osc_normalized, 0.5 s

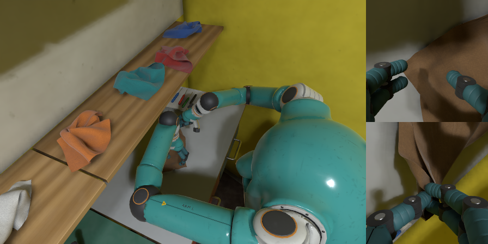R 499 -184 919, 61 1 -79, 56 70 44, 0, tips 0 -4 145, 12 6 147, -12 4 147. L 455 -35 874, 1 0 -100, 100 0 1, 47, tips 0 33 145, 12 -31 147, -12 -32 147. Base. Camera 141 428 1659, 34 -61 -71, -91 -42 -7

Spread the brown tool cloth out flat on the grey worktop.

[0.000, 0.000, 0.000, 0.000, 0.000, 0.000, 1.00, 0.000, 0.000, 0.000, 0.000, 0.000, 0.000, 0.000, 0.000, 0.000, 0.070, -0.065, -0.151, 0.004, 0.020, 0.000, 0.26, 0.000, 0.000, 0.000, 0.000, 0.000, 0.000, 0.000, 0.000, 0.000, 0.000, 0.000, 0.000]
